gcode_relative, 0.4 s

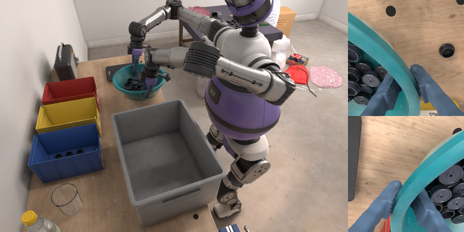R 503 -307 995, 23 16 -96, -9 99 14, 13. L 487 -72 997, 25 -13 -96, -7 99 -15, 13. Camera 589 814 1667, -19 -71 -68, -96 27 -1

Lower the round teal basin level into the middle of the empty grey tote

T1 G91 G1 X0.4 Y15.7 Z68.1 A0.0 B0.0 C0.0 S0.0
T2 G91 G1 X0.3 Y14.7 Z69.1 A0.0 B0.0 C0.0 S0.0
